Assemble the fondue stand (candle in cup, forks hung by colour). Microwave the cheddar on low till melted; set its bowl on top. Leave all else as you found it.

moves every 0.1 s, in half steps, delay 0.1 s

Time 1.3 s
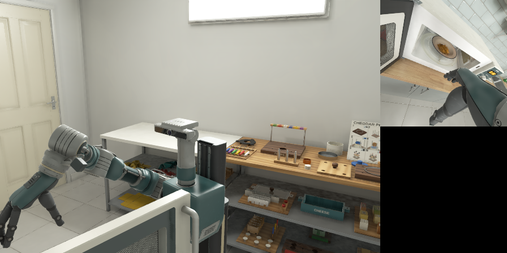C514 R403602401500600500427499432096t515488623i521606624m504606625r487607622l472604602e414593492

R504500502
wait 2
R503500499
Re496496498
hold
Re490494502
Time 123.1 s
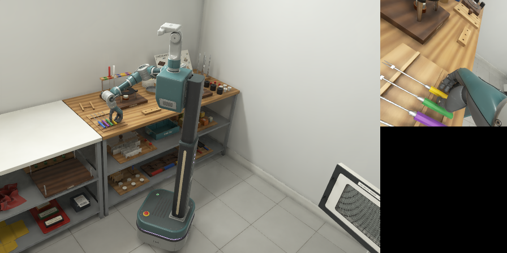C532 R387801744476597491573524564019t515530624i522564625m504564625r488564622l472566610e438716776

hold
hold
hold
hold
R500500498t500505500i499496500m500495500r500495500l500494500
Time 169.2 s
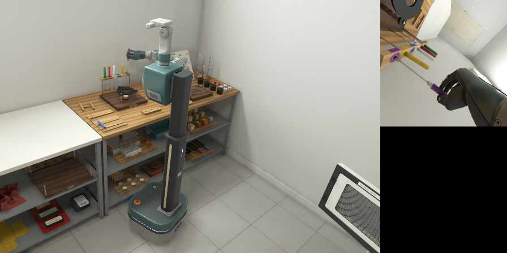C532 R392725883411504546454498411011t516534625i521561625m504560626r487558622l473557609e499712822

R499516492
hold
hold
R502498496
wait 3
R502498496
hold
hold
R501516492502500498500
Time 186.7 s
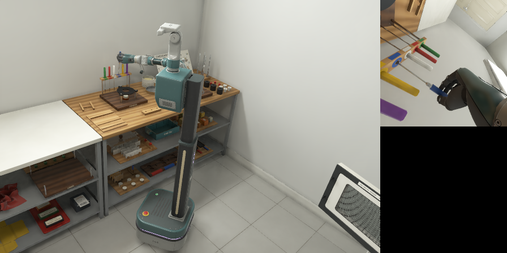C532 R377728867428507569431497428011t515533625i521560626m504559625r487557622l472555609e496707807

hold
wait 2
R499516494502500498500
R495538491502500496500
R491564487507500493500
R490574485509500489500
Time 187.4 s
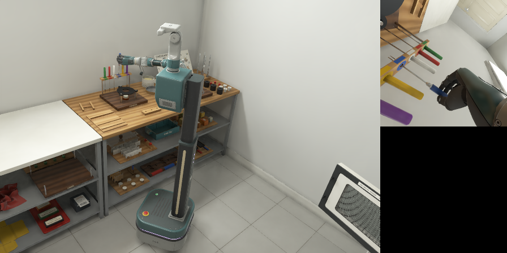C532 R377732866428507569431499428011t515533625i521560626m504559625r487557622l472555609e495709806

R493570487509500491500
R497558492505500495500
R501546494502500496500
R503534494
R502518496
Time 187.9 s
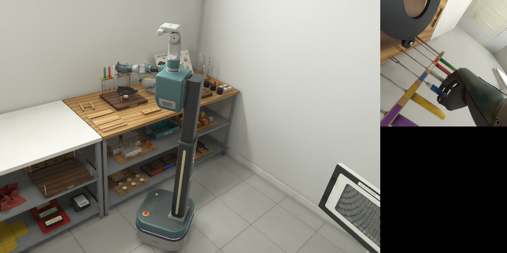C532 R374749864428508569431507428011t515533625i521560626m504559625r487557622l472555609e490716804

R502506496
hold
hold
R502506496t499504499i500497499m500499500r500499500
R502516496t500499500i500499500m500499500r500499500
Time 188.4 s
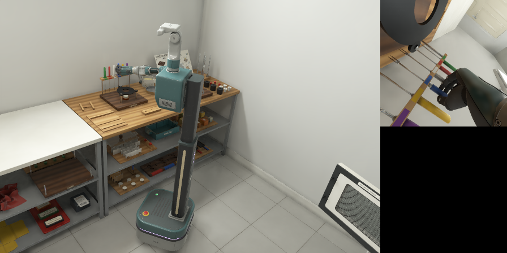C532 R375752864428508569431508428011t515533625i521560626m504559625r487557622l472555609e489718803

R502514496i500501500m500501500r500501500l500501500
Rt500499500i500502500m500502500r500502500l500502500
R505496495t500499500i500503500m500503500r500503500l500503500
R509494489t500497500i500503500m500504500r500503500l500504500
R527490473t500496500i500504500r500506500l500506500
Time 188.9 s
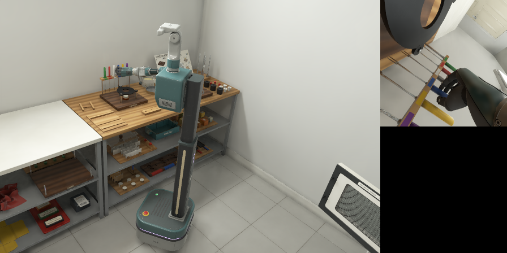C532 R375754864428508569431508428016t515531625i521562626m504562626r487560622l472558609e489719803

R548480455t500498500i500502500l500508500
R561468441r500504499
R562458437
R551458440t500501500e574458503
R545464447t500501499e558456503
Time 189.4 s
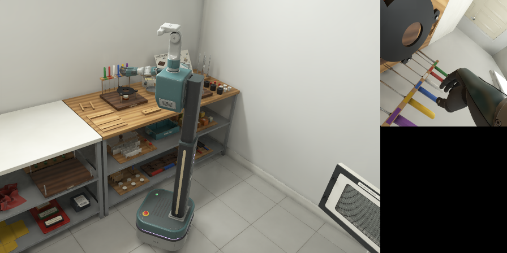C532 R387747852428508569431508428021t515528625i521565626m504564626r487565621l472566609e508714804

R540468454
R537472458
R533474462
R531476463
R533474464e544502485
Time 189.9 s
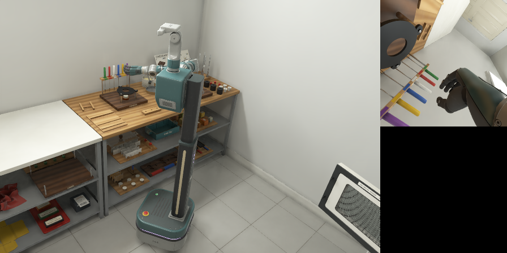C532 R396740841428508569431508428020t515529624i521565626m504564626r487565621l472566609e521705804

R539468458e553512478
R541466459e553510476
R527476473
R509490489
hold
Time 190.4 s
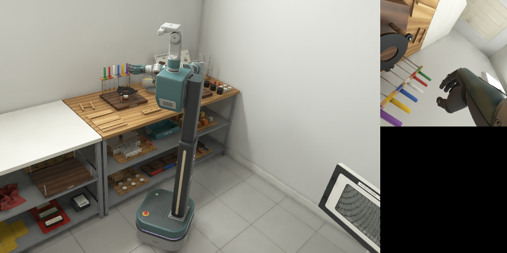C532 R404734832428508569431508428020t515529624i521565626m504564626r487565621l472566609e533707799

hold
Ri500499499
hold
R502494496
R500482498e500480502
R500468498e498464502
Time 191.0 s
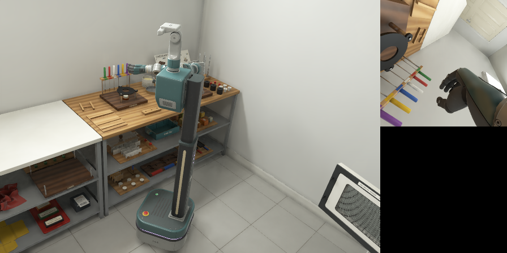C532 R404734833428508569431508428020t515529624i521564625m504564626r487565621l472566609e533707799

R500454496e498450502
R502444496e500444502
R502446496e500446502
R500450496e500448502
R500454496e498450502
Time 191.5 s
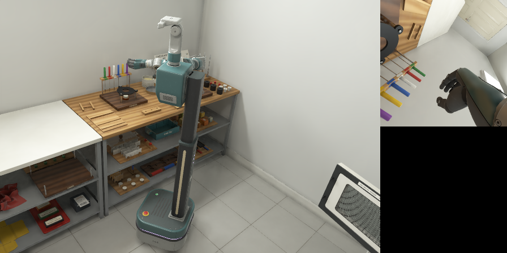C532 R404722833428508569431508428020t515529624i521564625m504564626r487565621l472566609e533695799

R500452496e500450502
R500458496e500456502
R500464496e498462502
R500464496e498462500
R500466496e498460500
